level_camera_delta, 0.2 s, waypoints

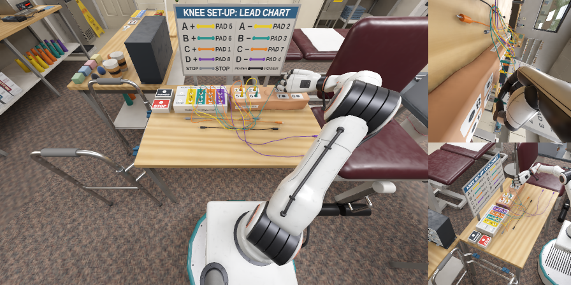R 391 513 768, -10 46 88, -100 -4 -9, 0, tips 22 54 155, 26 79 158, 9 64 88, -14 62 78, -32 60 71. Base. Head 0 54. Camera 625, 0 81 58, 100 0 0

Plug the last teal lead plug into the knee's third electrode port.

R500501500t503511495i502489494m500500500r500501499l501501501 B500500500 E497498
